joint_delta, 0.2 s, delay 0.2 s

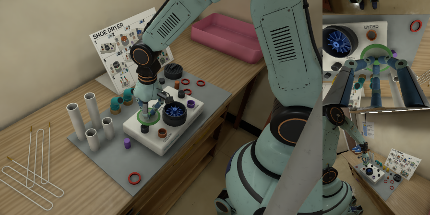R joints -14 18 119 -2 37 -43, 398 101 158, 1 1 -100, 53 85 1, 11, tips 0 -13 146, 12 7 146, -12 7 146. Torso joints 306. Base. Camera 2 531 756, 44 -56 -70, -78 -62 1

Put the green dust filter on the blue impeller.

R618448569513485351489t500508496i491494495m510494494 B500500500
